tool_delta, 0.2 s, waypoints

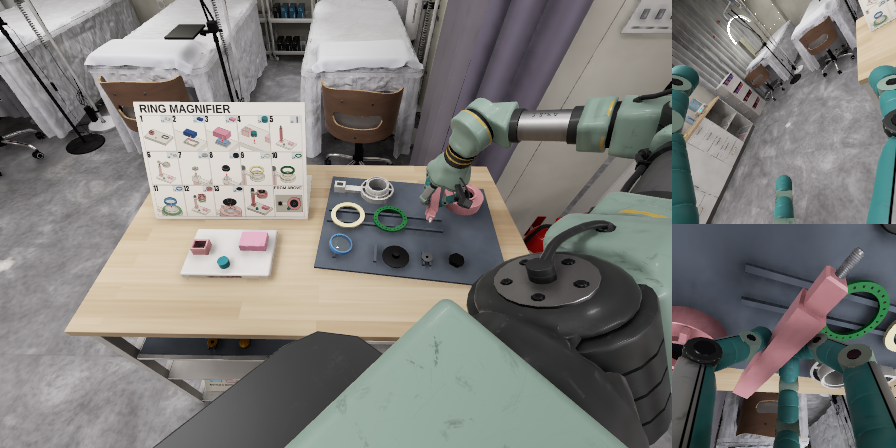R 240 529 544, -8 98 19, -93 -15 34, 14, tips 0 -20 147, 7 10 143, -8 10 143. L -516 302 -202, -41 10 91, 90 19 39, 142, tips 0 82 147, 71 -41 147, -71 -41 147. Base. Head -40 49. Camera 1423, 0 75 66, 100 0 0

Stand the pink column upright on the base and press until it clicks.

R565505462472513515486t500519491i489488491m509488493 L500500499 B500500500
